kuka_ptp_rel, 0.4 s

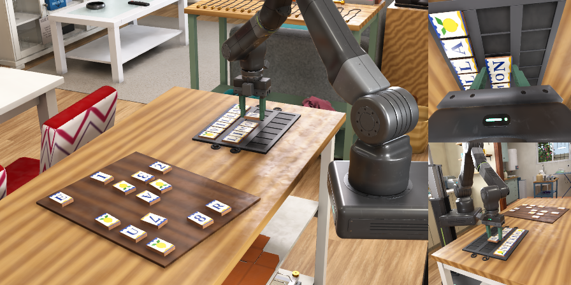R joints 50 55 73 1 55 -119, 377 -475 35, -1 5 -100, -93 38 3, 55. Torso joints 456. Camera 353 1395 834, 7 -90 -43, -100 -7 -2

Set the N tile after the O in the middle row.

PTP_REL {A1 -0.10, A2 1.16, A3 0.29, A4 -0.28, A5 -1.83, A6 0.22}
GRIP(41.6)
